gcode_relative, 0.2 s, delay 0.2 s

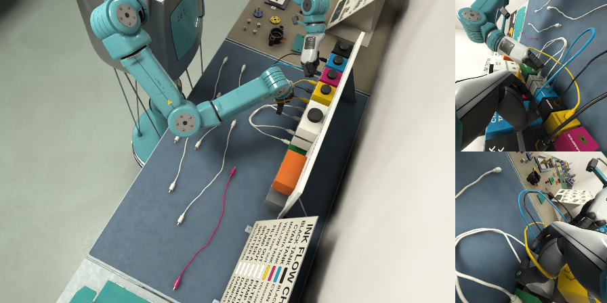R 516 -75 89, 31 -15 -94, 10 99 -13, 20, tips 21 20 106, 18 66 108, 6 43 74. L 575 52 149, 51 -5 -86, 10 99 0, 0, tips 18 -37 107, 19 -54 109, 7 -45 63. Base. Camera 494 -782 1088, -10 42 -90, 94 34 6

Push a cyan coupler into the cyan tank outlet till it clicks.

T1 G91 G1 X-9.2 Y0.7 Z3.9 A0.0 B-0.1 C-0.2 S20.2
T2 G91 G1 X-11.3 Y1.6 Z5.1 A0.0 B0.0 C0.0 S1.6
T2 M100 (thumb) -2.1 19.5 9.0
T2 M100 (index) -3.4 -20.6 8.6
T2 M100 (middle) 0.0 1.2 5.9
